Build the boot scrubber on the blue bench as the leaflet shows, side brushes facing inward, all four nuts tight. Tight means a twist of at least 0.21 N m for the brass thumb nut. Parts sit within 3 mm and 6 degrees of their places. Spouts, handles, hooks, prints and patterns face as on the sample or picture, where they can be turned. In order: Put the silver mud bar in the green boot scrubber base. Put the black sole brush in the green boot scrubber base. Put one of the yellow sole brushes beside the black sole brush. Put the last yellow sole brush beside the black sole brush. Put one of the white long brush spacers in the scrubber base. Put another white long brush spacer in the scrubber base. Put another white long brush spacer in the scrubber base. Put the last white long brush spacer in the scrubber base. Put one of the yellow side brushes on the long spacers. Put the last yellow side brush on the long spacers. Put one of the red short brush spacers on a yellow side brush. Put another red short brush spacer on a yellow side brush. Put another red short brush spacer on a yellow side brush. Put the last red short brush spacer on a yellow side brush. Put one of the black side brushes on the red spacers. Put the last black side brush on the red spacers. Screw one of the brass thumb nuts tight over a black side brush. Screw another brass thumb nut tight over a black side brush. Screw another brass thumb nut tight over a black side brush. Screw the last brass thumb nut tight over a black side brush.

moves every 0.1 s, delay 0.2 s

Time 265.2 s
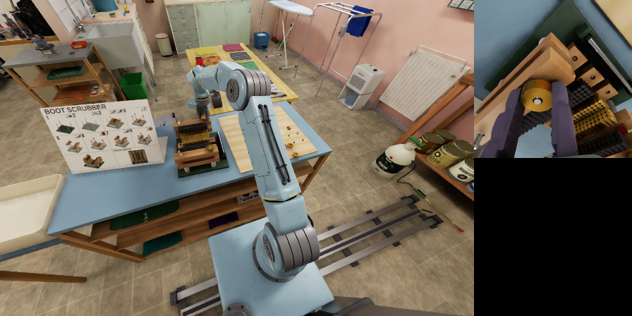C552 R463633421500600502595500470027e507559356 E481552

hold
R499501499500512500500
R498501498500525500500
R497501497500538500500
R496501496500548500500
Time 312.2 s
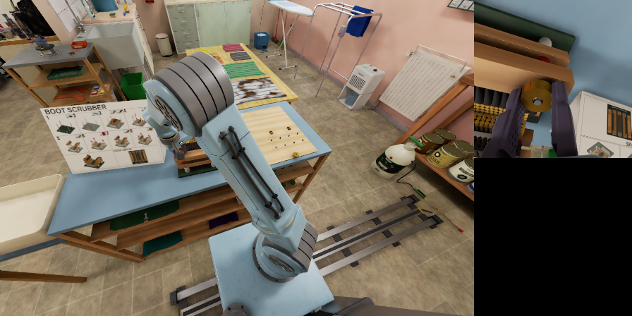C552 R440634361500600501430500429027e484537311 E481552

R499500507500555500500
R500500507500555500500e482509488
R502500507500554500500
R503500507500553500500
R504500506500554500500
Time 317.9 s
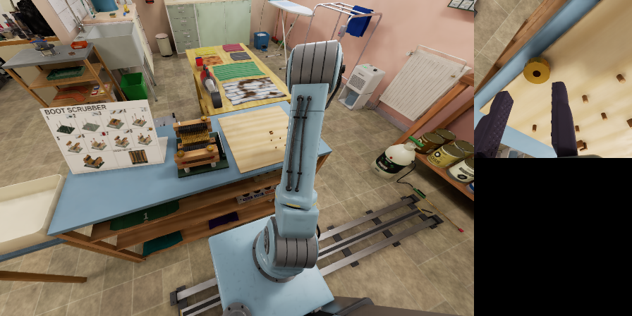C552 R571654387500600501402500519042e540541343 E481552

R500508500
R500516500
R500519500
R500518500
R500515500
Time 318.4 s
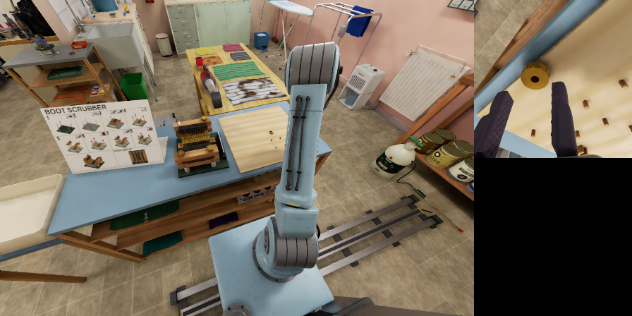C552 R571657387501600500402501519042e540543345 E481552

R501511499
R502505499
R502502500
hold
R501500500
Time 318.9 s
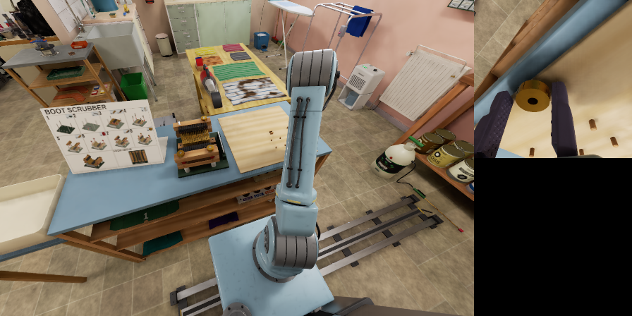C552 R572664387501600500402501519042e543547349 E481552

R501500500500500500460
R500500500500500500460
R499500500500500500460
hold
hold
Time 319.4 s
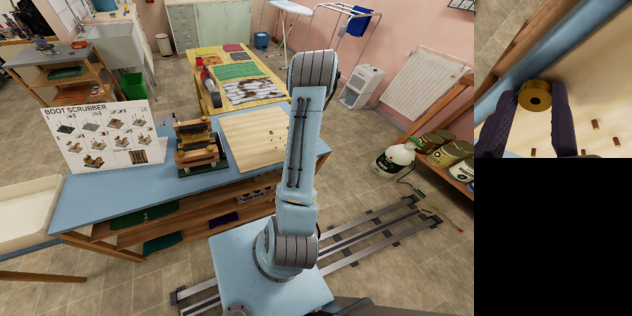C552 R572664387501600500402501520031e543547349 E481552

hold
hold
hold
R501491500
R499480500500499500500
R491471501500495500500
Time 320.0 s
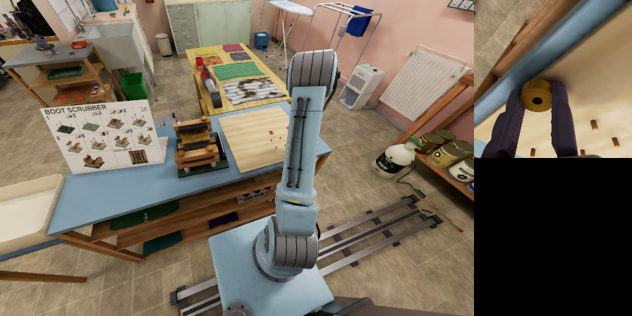C552 R572664387501600501402501520027e543547349 E481552

R481468503500489500500
R466473506500480500500
R454481508500473500500
R448486510500470500500
R448487509500470500500
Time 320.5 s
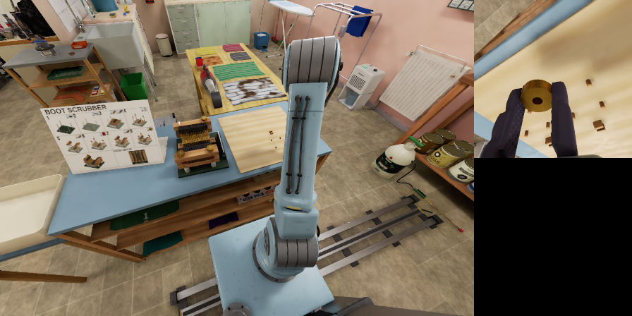C552 R564651388501600501400501502027e537539341 E481552

R448487509500470500500
R446487509500470500500
R447487509500470500500
R449487509500470500500
R450488509500471501500
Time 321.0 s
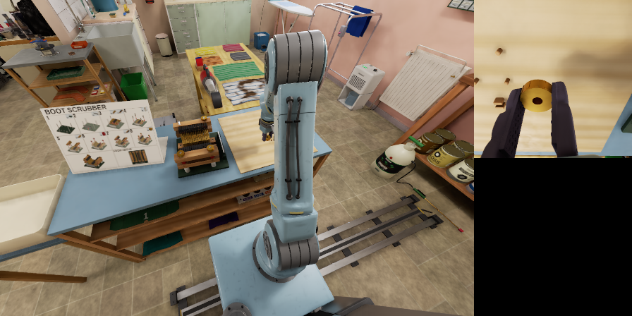C552 R532642394501600501418501442027e527535335 E481552

R448488509500470501500
R447487509500469500500
R448487509500470500500e482506502
R448487509500471500500
R448487509500471500500
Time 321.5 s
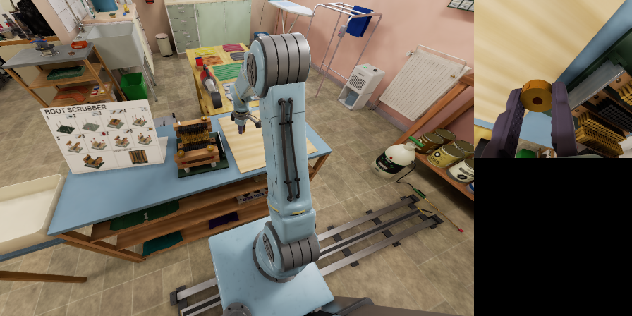C552 R503635399500600501463501407027e519536335 E481552

R448487510500470500500
R448487510500469500500
R447488509500470500500
R448487509500470501500
R447487509500470501500
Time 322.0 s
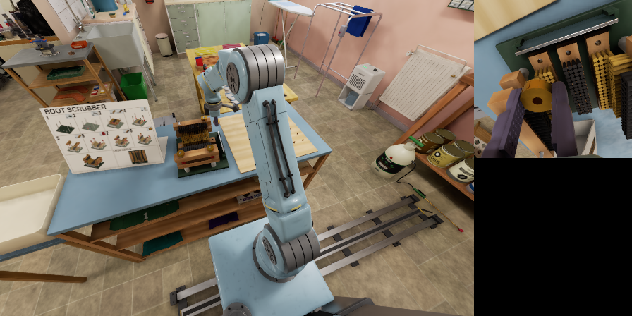C552 R474628405501600501520501402027e509541338 E481552

R448487509500470500500
R447488509500470500500
R449490509500471500500
R455499509501474500500
R462510507500478501500
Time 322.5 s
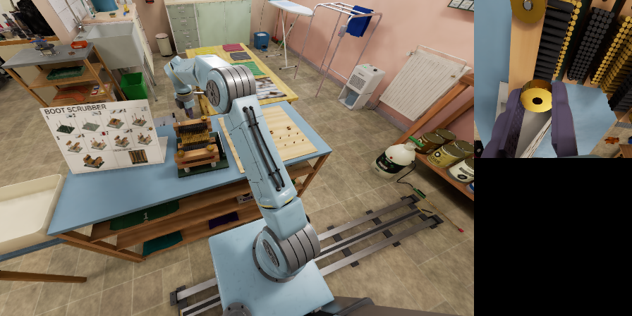C552 R448621409501600501566500425027e496553346 E481552

R479518504500487501500
R494519502
R501510500
R501503500
hold
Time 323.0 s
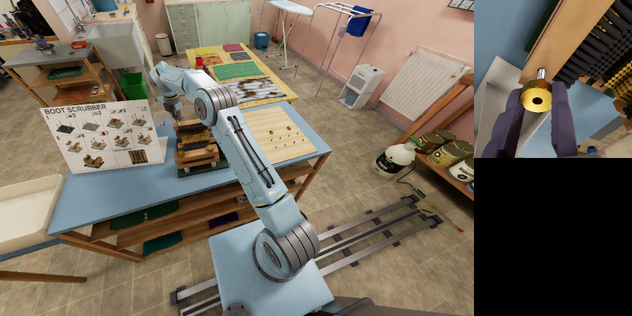C552 R432627412500600501586501449027e486567351 E481552

hold
R500502500501500499500
R500504500
R499505500
R500506500
R500507500
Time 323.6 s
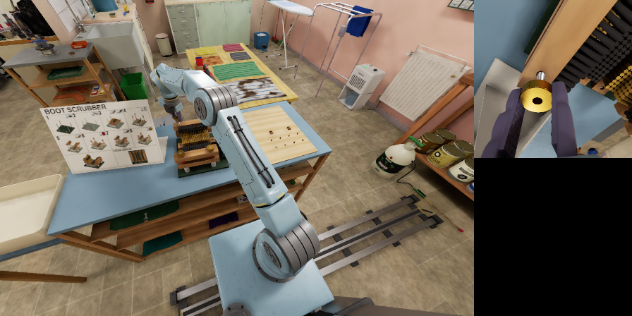C552 R433628412501600502586501449027e486567350 E481552

R500507500
R500507500
R500505500
hold
hold
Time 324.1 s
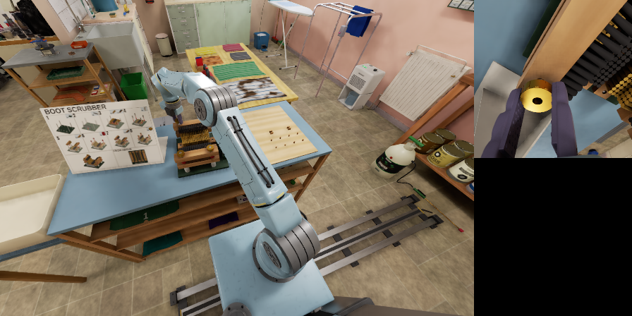C552 R432632412501600502586501449027e486568351 E481552

R499500500500512500500
R498500498501526500500
R496500498501539500500
R495500498500548500500
R494500499500551500500
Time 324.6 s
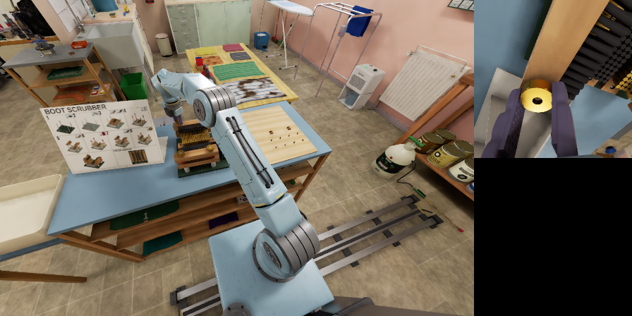C552 R432632411501600502575501434027e485568350 E481552

R494500500500554500500
R494500501500554500500
R494500502500554500500
R494500504500554500500
R495500505500555500500
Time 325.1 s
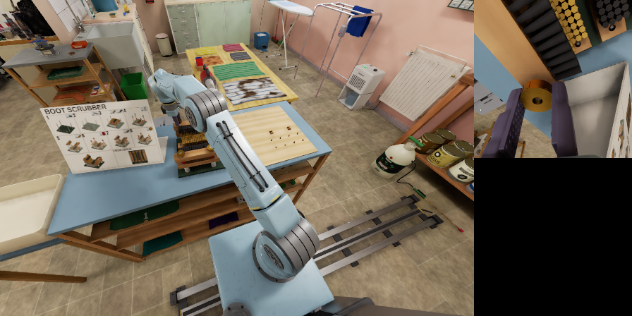C552 R429632411501600501487501401027e479570348 E481552

R496500506500555500500
R497500506500554500500
R498500507500555500500
R500500507500554500500
R501500507500551500500
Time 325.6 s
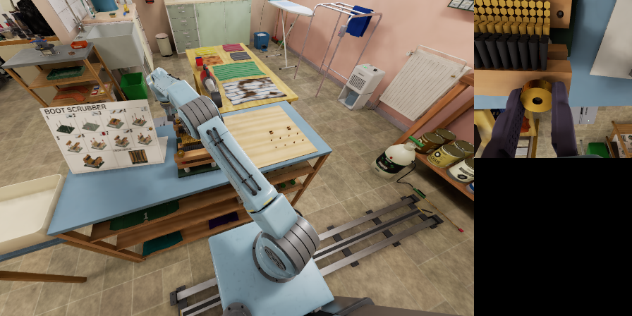C552 R427632412501600500413500451027e474575347 E481552

R501500505500540500500
R501500504500528500500
R501500502500513500500
hold
R500500501500500500500
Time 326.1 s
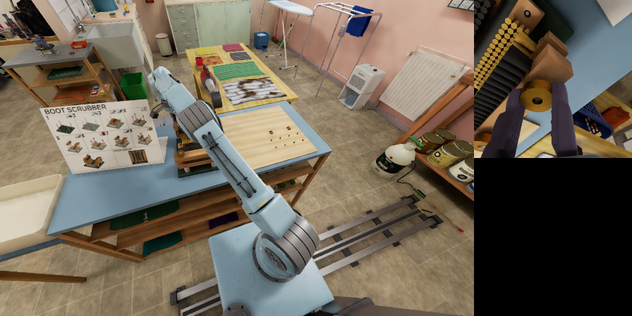C552 R427633415499600500408500540027e472579348 E481552

hold
hold
R500500501500500500512
hold
hold
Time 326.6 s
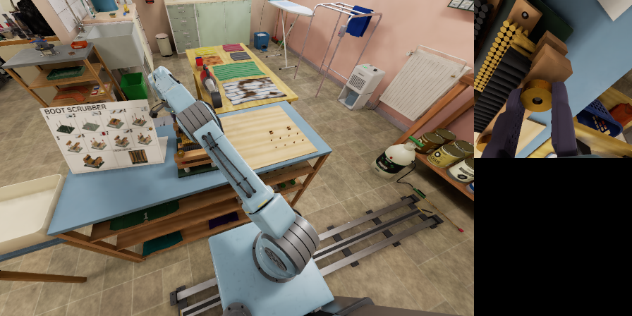C552 R427633415499600500410499543027e472579348 E481552

hold
R499500499500496500500
R496499499501486500500
R494499497502473499500
R496500494501460499500
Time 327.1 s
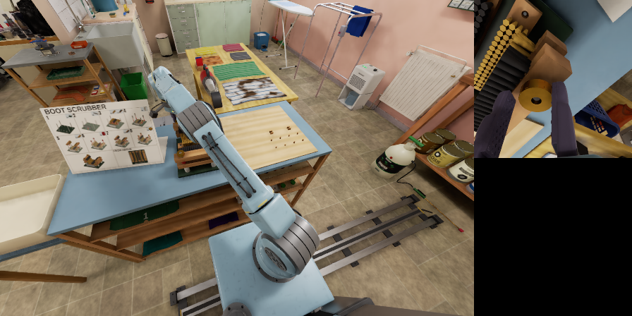C552 R426633415499600500409500541039e472580348 E481552

R499500492500452500500
R502499492500449500500
R503499492500449500500
R504500493500448500500
R506500494500448500500
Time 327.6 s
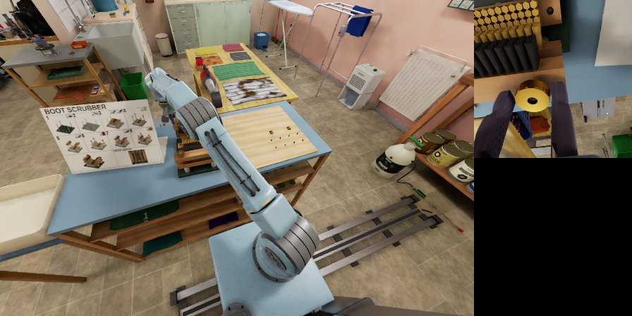C552 R425632412500600501405501468039e473576346 E481552

R507500495500448500500
R508500496500448500500
R508500498500450500500
R509499500500449500500
R508500502500448500500
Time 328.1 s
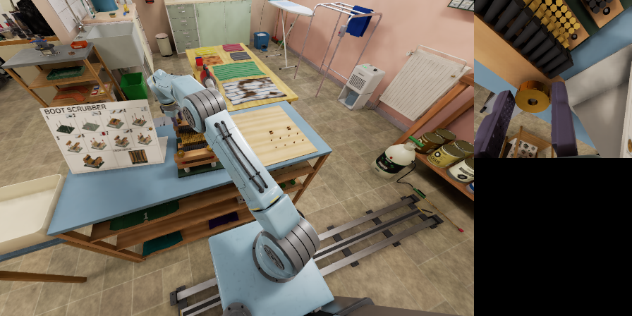C552 R429632409500600501484501401039e479569346 E481552

R507500503500448500500
R507500504500449500500
R506500505500452500500
R503500505500462500500
R500500505500476500500
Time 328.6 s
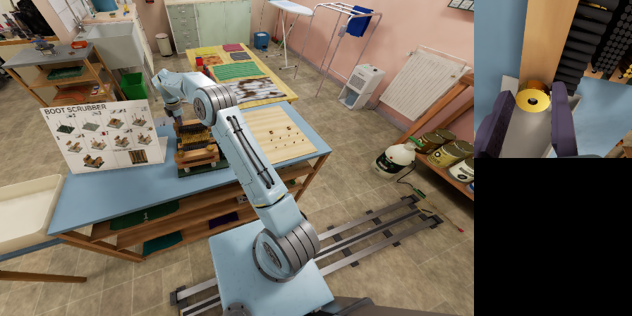C552 R433632411501600501573501432039e485566350 E481552

R498500503500488500500
R497501502500497500461
hold
hold
hold
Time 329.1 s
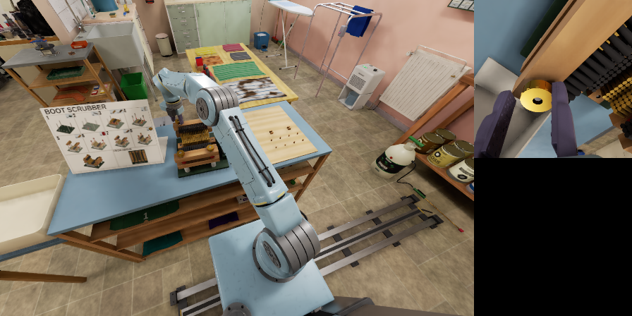C552 R433632413501600502590500457036e486569352 E481552

hold
hold
R500500500
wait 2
R499500499500511501500
R498500498500524501500
R497500497500537500500
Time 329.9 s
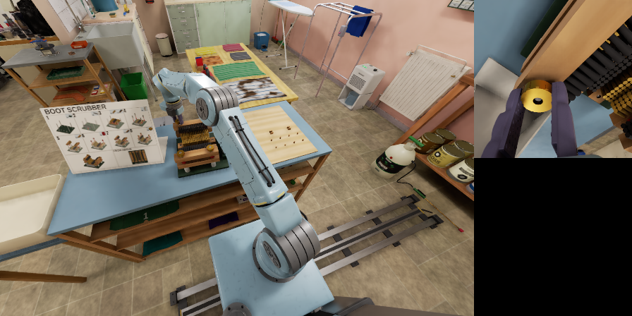C552 R433632412501600502590500457027e486569352 E481552

R496500497500546500500
R495500497500551501500
R494500498500552501500
R494500500500552500500
R494500501500552500500
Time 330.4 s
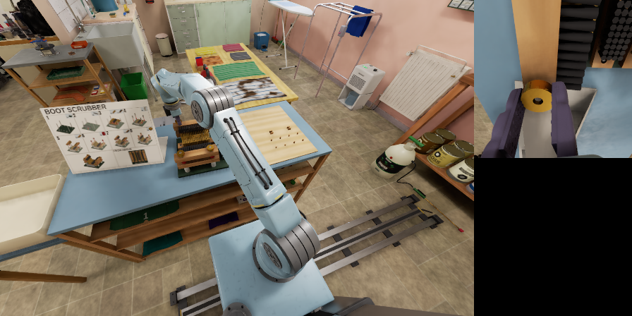C552 R431632411500600501540501408027e483568349 E481552

R494500502500551500500
R494500503500552500500
R495500504500551500500
R496500505500551500500
R497500506500551500500
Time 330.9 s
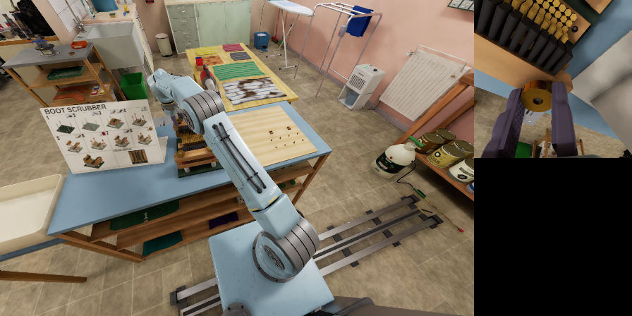C552 R428632411500600501445501417027e477571347 E481552

R498500507501552500500
R499500507501552500500
R500500507500550500500
R501500506500541500500
R501500505501530500500
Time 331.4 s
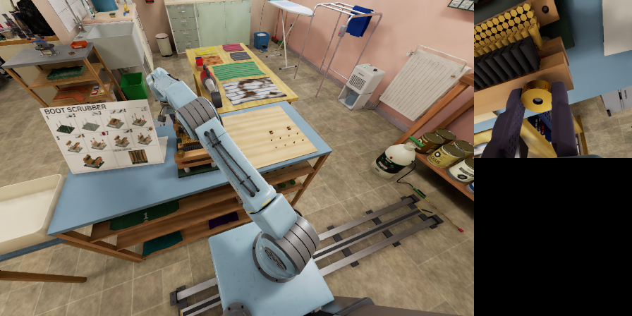C552 R426632414500600501400500499027e473576346 E481552

R501500503500515500500
R500500502500505500500
hold
R500500501
hold
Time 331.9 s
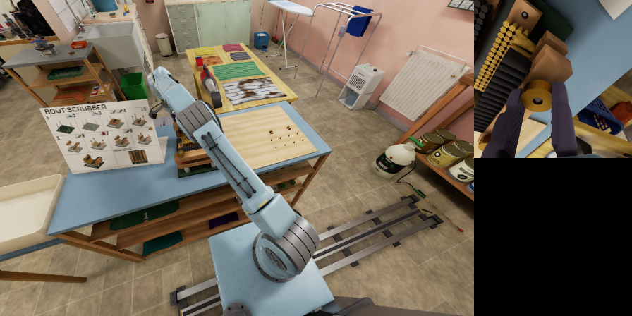C552 R426632415500600501410500544027e472579347 E481552

R500500501501499500512
hold
R500500501500499500500
hold
R500500500500498500500
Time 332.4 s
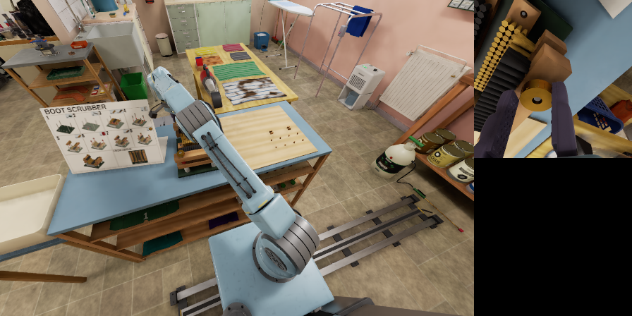C552 R427632415500600502410499544039e472578347 E481552

R497500499500489500500
R495500498500477500500
R496501496500464500500
R499500493500454500500
R501499492500449500500
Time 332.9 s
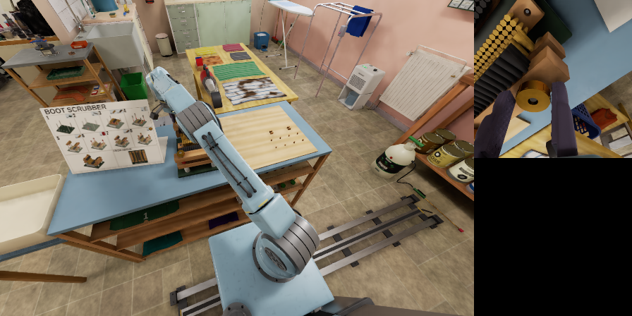C552 R425633415500600501402500521039e472579347 E481552

R502499492500449500500
R504500493500449500500
R505500493500449500500
R507500495500448500500
R507500496500449500500
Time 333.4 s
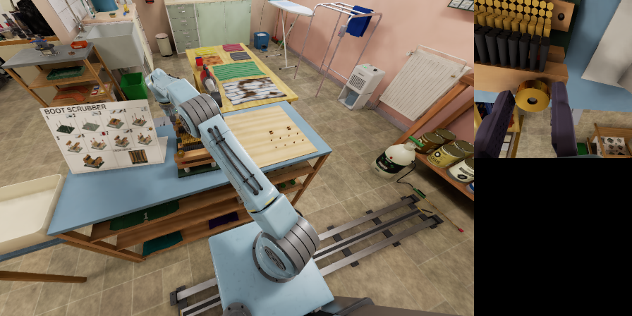C552 R426633411500600501427501431039e475573346 E481552

R508500497500449500500
R508499499501449500500
R508500501500449500500
R508500502500448500500
R508500505500449500500
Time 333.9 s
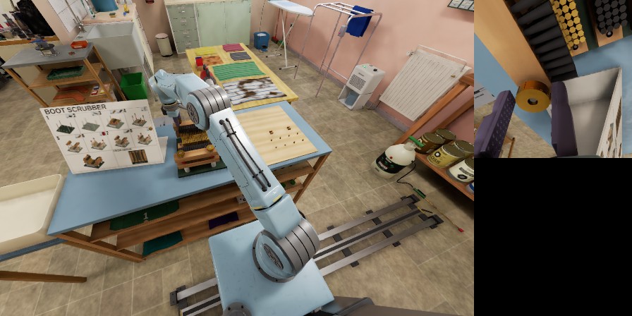C552 R430633409500600502516501401039e482567347 E481552

R506499505500451500500
R503500506500459500500
R501500505500472500500
R499501503500485500500
R498501502500495500461
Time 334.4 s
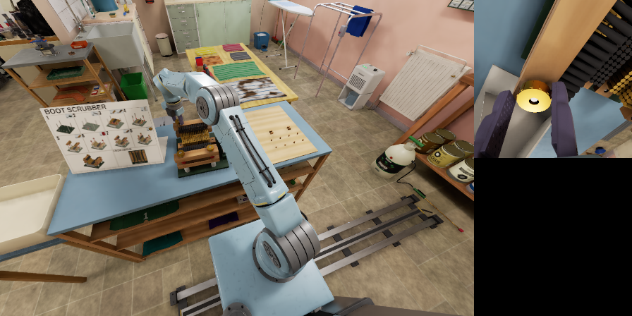C552 R433632411500600502583501444039e487567351 E481552

R498500501
hold
hold
hold
hold
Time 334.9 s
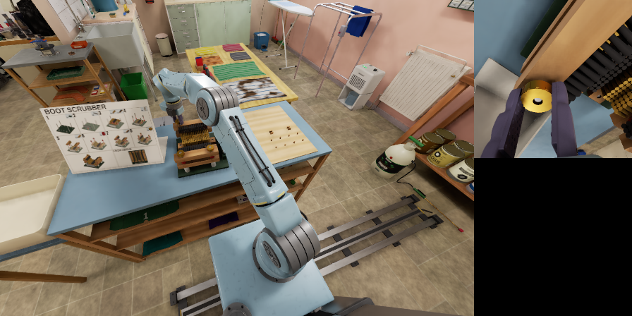C552 R433633412500600502590500457027e487569352 E481552

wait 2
R499500499500512500500
R498500497500526500500
R497500497500538500500
R495500497500547501500
R494500497500551501500
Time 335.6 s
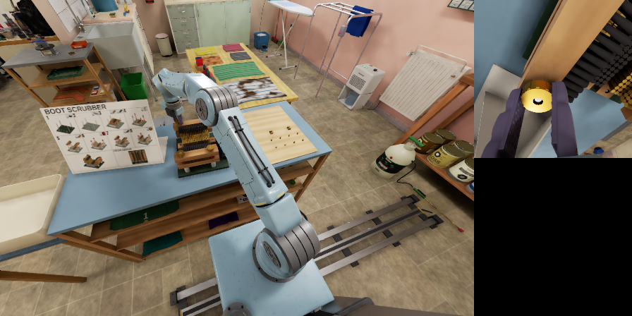C552 R432633412500600502580501440027e486568351 E481552

R494500498500552500500
R493500500500553500500
R493500501500554500500
R494500502500553500500
R494500504500555500500
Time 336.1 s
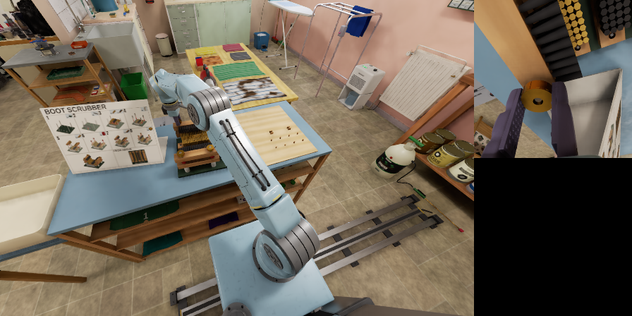C552 R430633410500600501498501400027e481569348 E481552

R495500505501554500500
R496500506501554500500
R497500507500555500500
R498500508500556500500
R500500508501554500500
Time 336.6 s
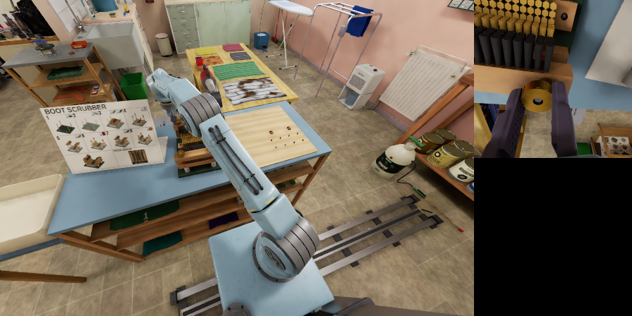C552 R427633412500600501413501450027e475573346 E481552

R501500507501545500500
R501500505500533500500
R501500503500517500500
R501500502501506500500
hold
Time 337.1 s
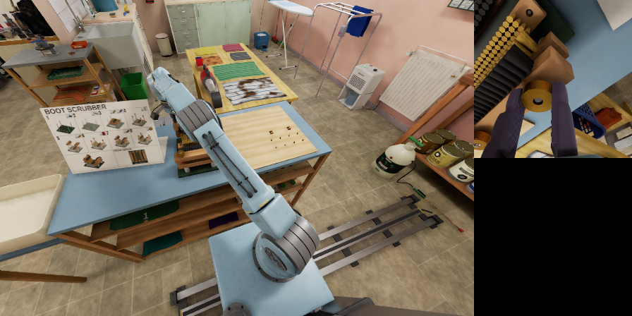C552 R426633415500600501406500535027e472578347 E481552

hold
R500500501500499500512
hold
hold
hold
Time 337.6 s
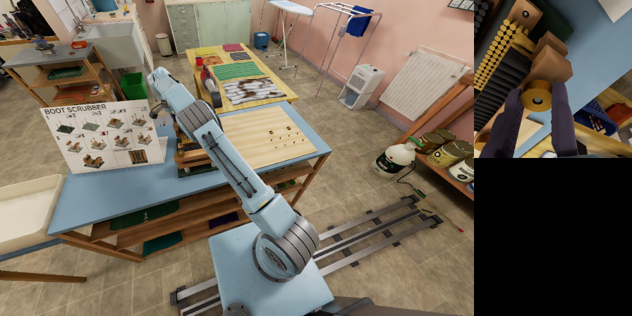C552 R426633415500600501408500540033e472578347 E481552

R500500500500498500500
R497500500500489500500
R495500498500478500500
R496500495500465500500
R499500493500454500500
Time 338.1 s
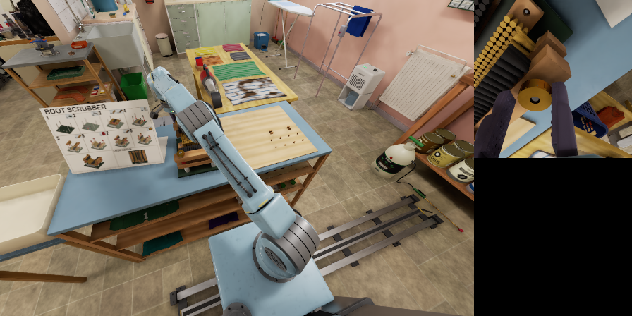C552 R426633415500600501404500529039e472579347 E481552

R502500492500450500500
R503500492501449500500
R504499493501448500500
R505499494500449500500
R507500495500449500500
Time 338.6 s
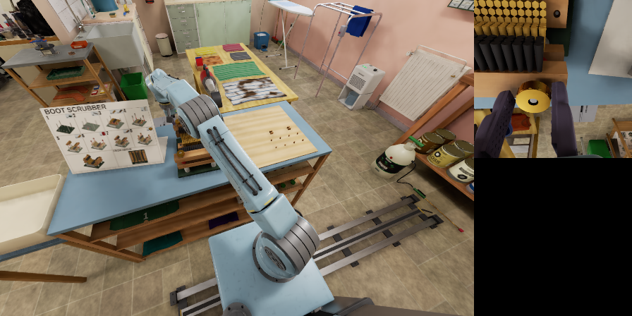C552 R426633411500600502417501444039e474574346 E481552

R507500496500448500500e509489500
R508500498500448500500
R508500500500448500500
R509500501500449500500
R508500503500449500500
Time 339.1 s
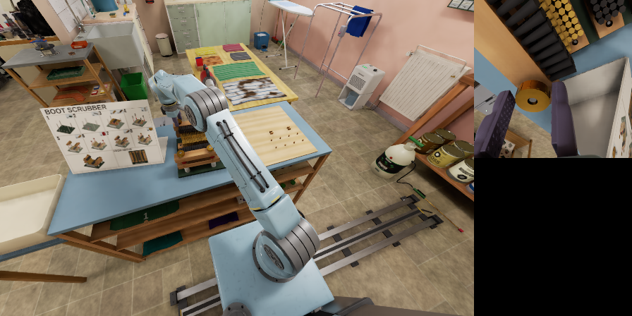C552 R430633409500600501501501400039e480568347 E481552

R507500504500449500500
R506500505500451500500
R503500506500459500500
R500500506500471500500
R498500503500485500500
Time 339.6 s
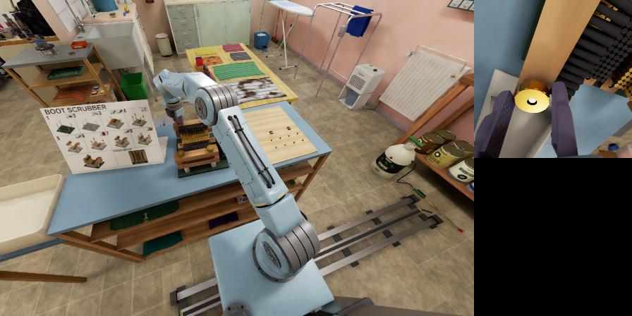C552 R434633411500600501582500443039e486567351 E481552

R498500501500496500461
hold
R499500501500500500500
hold
hold
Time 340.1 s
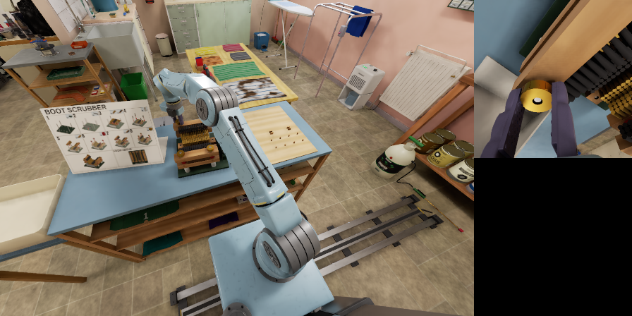C552 R433633412500600501592500460028e486569352 E481552

hold
R499500499500511500500
R498500498500524500500
R497500497500537500500
R496500497501546500500
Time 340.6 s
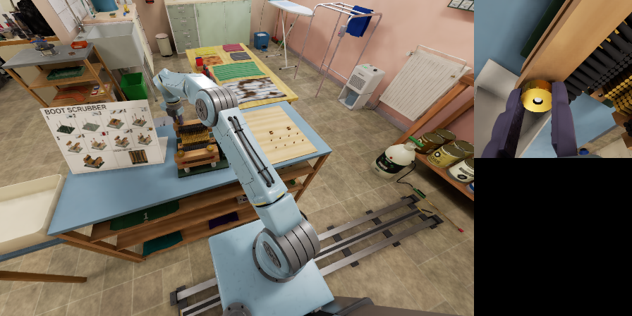C552 R433633412500600501589500454027e486569352 E481552

R495500497501551500500
R494500498500552500500
R494500499500552500500
R494500501501552500500
R494500502501551500500
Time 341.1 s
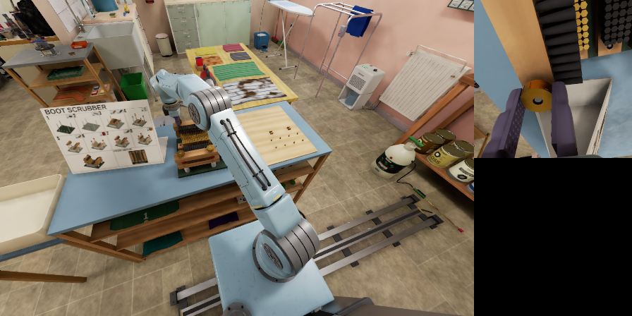C552 R430633410500600501514501401027e482568349 E481552

R494500503500552500500
R495500504500553500500
R496500505501551500500
R497500506501551500500
R498500506500552500500
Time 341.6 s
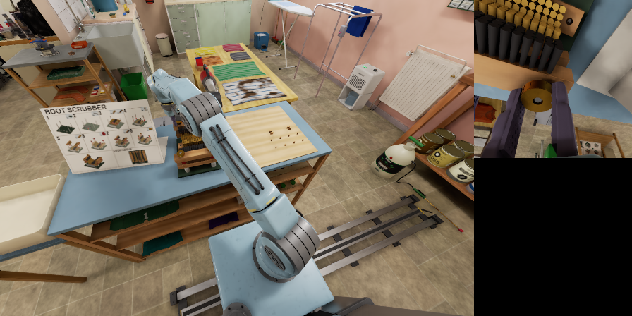C552 R427633411500600501426501433027e476572346 E481552

R499500507500551500500
R500500507500550500500
R501500506500540500500
R501500504500528500500
R501500503500515500500
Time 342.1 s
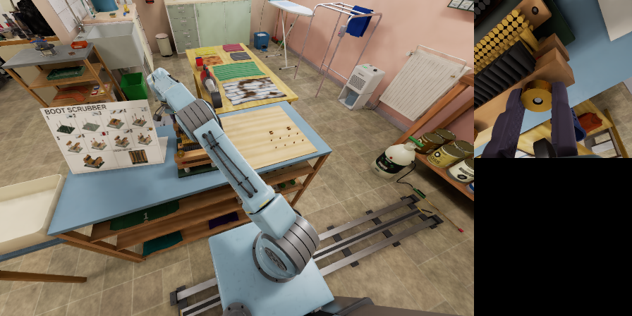C552 R426633414500600501401500515027e472577347 E481552

hold
hold
R500500501500500500512
hold
hold
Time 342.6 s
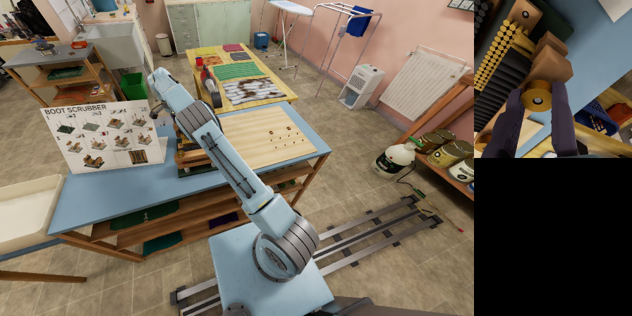C552 R426633415500600501409500541027e472579347 E481552

hold
R500500500500498500500
R497500499500489500500
R495500498500477500500
R496500495500463500500
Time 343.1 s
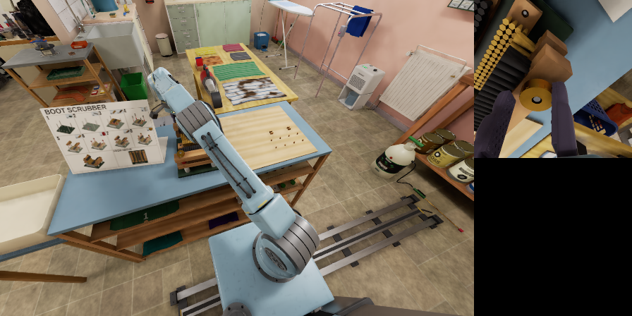C552 R426633415500600501408500538039e472579347 E481552

R499500493501454500500
R501499492500450500500
R503499492500449500500
R505501493500448500500
R505499493500449500500
